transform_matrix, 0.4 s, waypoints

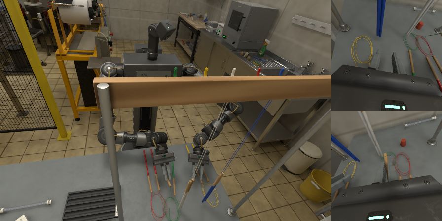R 633 2 119, 88 8 -47, 8 -100 -1, 8. L 636 178 77, 79 -25 -56, -31 -95 0, 30. Base. Camera 1032 -205 922, -73 26 -63, 23 96 12
right matrix: 0.467 0.080 0.881 0.633 0.028 -0.997 0.075 0.002 0.884 -0.011 -0.468 0.119; gripper: 0.008
left matrix: 0.536 -0.305 0.787 0.636 -0.169 -0.952 -0.254 0.178 0.827 0.004 -0.562 0.077; gripper: 0.030
base: 0.000 0.000 0.000

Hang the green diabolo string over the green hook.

right matrix: 0.254 0.520 0.815 0.644 0.158 -0.854 0.496 -0.025 0.954 0.003 -0.299 0.276; gripper: 0.000
left matrix: 0.561 -0.269 0.783 0.637 -0.153 -0.963 -0.221 0.132 0.814 0.003 -0.581 0.070
